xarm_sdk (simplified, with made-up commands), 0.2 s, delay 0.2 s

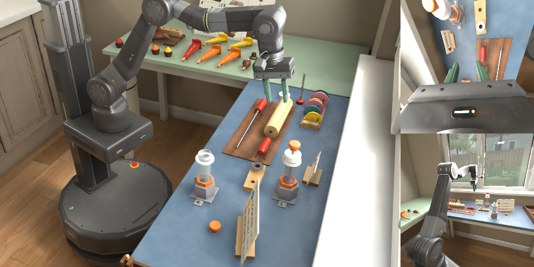R 731 118 247, 22 5 -97, -94 -26 -23, 40. Camera 1196 -822 852, -51 63 -58, 78 63 0
arm.set_servo_cartesian([731.3, 118.0, 246.6, -166.9, -0.5, -74.9])
arm.set_gripper_position(306)

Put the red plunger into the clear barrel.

arm.set_servo_cartesian([728.5, 237.5, 239.8, -164.5, -7.3, -42.2])
